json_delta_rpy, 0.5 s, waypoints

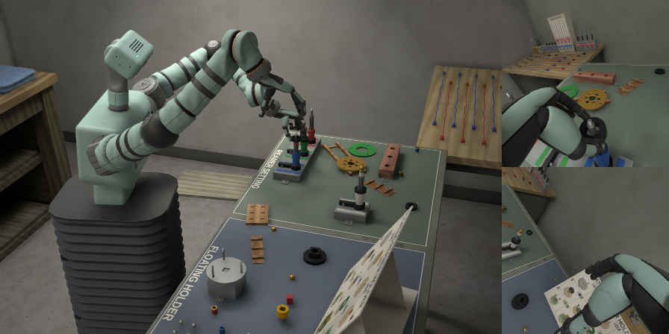R 579 -331 1366, 0 0 -100, 100 0 0, 81, tips 13 -10 103, 18 89 104, 3 90 105. L 603 177 1054, 29 -41 -86, -81 -58 0, 21, tips 13 -16 104, 13 -61 105, 5 -38 53. Base. Camera 648 -1645 1952, -10 87 -49, 99 10 -3

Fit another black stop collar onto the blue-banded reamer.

{"right": {"position": {"x": 0.1, "y": 0.0, "z": -0.1}, "thumb": {"thumb_x": -0.1, "thumb_y": 0.1, "thumb_z": 0.0}, "index": {"index_x": 0.0, "index_y": -0.1, "index_z": 0.0}, "middle": {"middle_x": -0.1, "middle_y": -0.1, "middle_z": 0.0}}, "left": {"position": {"x": -0.1, "y": -0.2, "z": -41.8}, "grip": 0.07, "thumb": {"thumb_x": 0.3, "thumb_y": -10.6, "thumb_z": -2.0}, "index": {"index_x": 1.2, "index_y": 11.0, "index_z": -2.0}, "middle": {"middle_x": 0.0, "middle_y": 0.0, "middle_z": -0.1}}}
